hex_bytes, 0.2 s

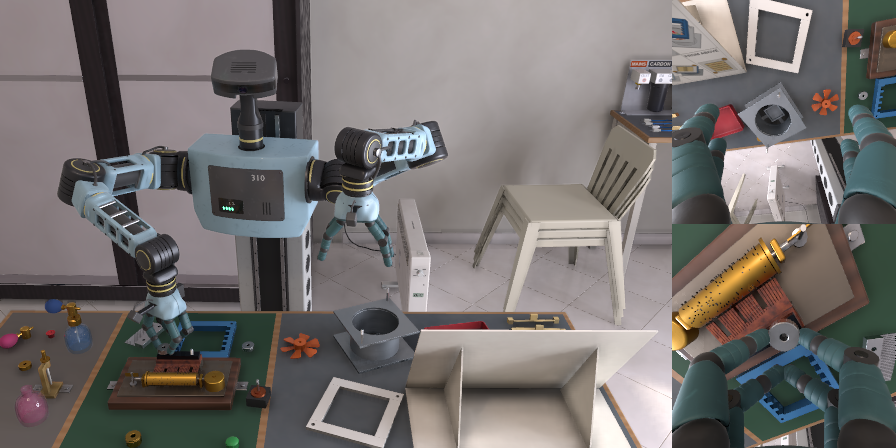R -361 850 1122, 1 100 0, -85 1 53, 21, tips 19 -19 130, 19 19 131, -19 6 126, -19 -6 126. L 42 611 1093, 0 100 0, -99 0 17, 112, tips 19 66 131, 19 -66 131, -19 -66 131, -19 66 131. Base. Camera 1733, 0 45 89, 100 0 0

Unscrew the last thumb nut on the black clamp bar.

8128627E87F57FF340F208007F180C80081480E80081780E8007EC8148008057FF800800800000800800800800800800800800800800800800800800800
